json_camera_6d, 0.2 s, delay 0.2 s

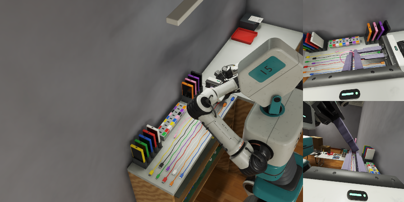R 288 5 1828, -55 65 -53, -83 -34 44, 15. L 279 -7 1806, -45 30 84, 55 -65 53, 7. Base. Camera 1544, -11 -68 -72
{"right": {"position": [0.288, 0.005, 1.828], "rotation": [-0.104, -0.682, -0.724, -0.828, -0.344, 0.443], "gripper": 0.015}, "left": {"position": [0.279, -0.007, 1.806], "rotation": [-0.702, -0.701, -0.126, 0.551, -0.647, 0.528], "gripper": 0.007}, "base": [0.000, 0.000, 0.000]}

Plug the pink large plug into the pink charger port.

{"right": {"position": [0.290, 0.003, 1.830], "rotation": [-0.104, -0.682, -0.724, -0.828, -0.343, 0.443], "gripper": 0.028}, "left": {"position": [0.279, -0.007, 1.805], "rotation": [-0.702, -0.701, -0.126, 0.551, -0.646, 0.528], "gripper": 0.000}, "base": [0.000, 0.000, 0.000]}
